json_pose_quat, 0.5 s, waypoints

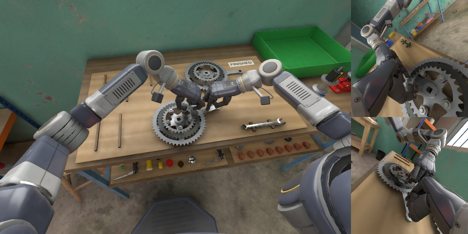R 461 -200 30, -3 35 -93, 18 92 34, 0, tips 21 44 81, 17 50 125, 6 44 74, -10 40 66, -23 39 60. L 457 -121 43, -1 -7 -100, 21 97 -7, 9, tips 18 -30 104, 18 -66 107, 6 -44 74, -10 -40 66, -22 -39 59. Base. Camera 99 -13 538, 55 -8 -83, -15 -99 0
{"right": {"position": [0.461, -0.200, 0.030], "rotation": [0.029, -0.086, -0.980, -0.179], "gripper": 0.000, "thumb": [0.021, 0.044, 0.081], "index": [0.017, 0.050, 0.125], "middle": [0.006, 0.044, 0.074], "ring": [-0.010, 0.040, 0.066], "little": [-0.023, 0.039, 0.060]}, "left": {"position": [0.457, -0.121, 0.043], "rotation": [0.001, -0.106, -0.994, 0.037], "gripper": 0.009, "thumb": [0.018, -0.030, 0.104], "index": [0.018, -0.066, 0.107], "middle": [0.006, -0.044, 0.074], "ring": [-0.010, -0.040, 0.066], "little": [-0.022, -0.039, 0.059]}, "base": [0.000, 0.000, 0.000]}

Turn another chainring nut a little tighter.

{"right": {"position": [0.462, -0.200, 0.020], "rotation": [0.030, -0.086, -0.981, -0.170], "index": [0.017, 0.045, 0.123], "middle": [0.006, 0.044, 0.075], "little": [-0.022, 0.039, 0.060]}, "left": {"position": [0.460, -0.116, 0.047], "rotation": [0.000, -0.082, -0.996, 0.039], "gripper": 0.023, "thumb": [0.017, -0.018, 0.108], "little": [-0.021, -0.039, 0.059]}, "base": [0.000, 0.000, 0.001]}
